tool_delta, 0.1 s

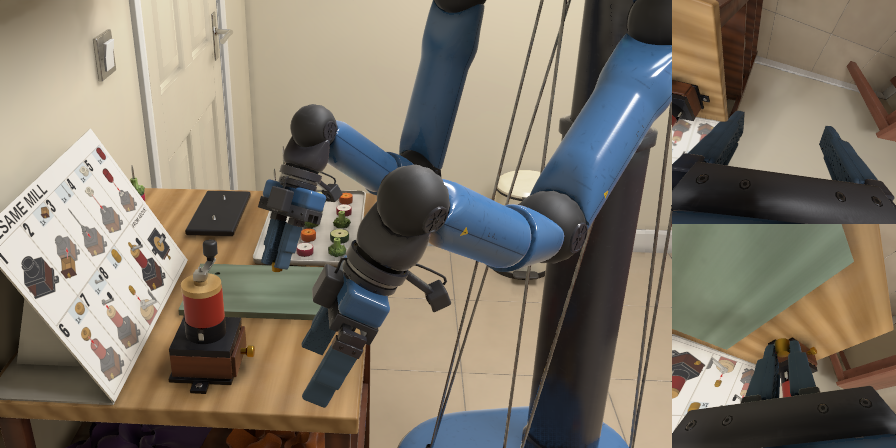R -104 626 1142, -28 87 -41, 82 0 -57, 17. L -27 543 739, -46 88 -7, 5 -5 -100, 94. Base. Camera 1592, 0 44 90, 100 1 0

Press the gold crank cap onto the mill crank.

R452513490500500500484 L500500500 B500500500
